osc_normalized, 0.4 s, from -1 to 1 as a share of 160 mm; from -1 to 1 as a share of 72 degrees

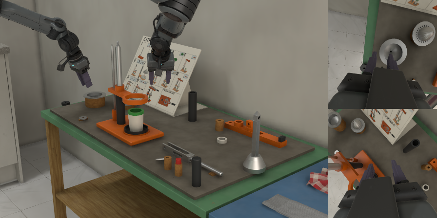R 494 -28 982, 28 46 -85, 86 -51 0, 52. L 423 429 879, 34 0 -94, 0 -100 0, 32. Base. Camera -523 -1416 1467, 56 76 -33, 80 -60 -1

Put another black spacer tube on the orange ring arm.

[0.583, -0.193, -0.110, 0.088, -0.076, -0.333, -0.10, 0.000, 0.000, 0.000, 0.000, 0.000, 0.000, 0.31, 0.000, 0.000, 0.000]
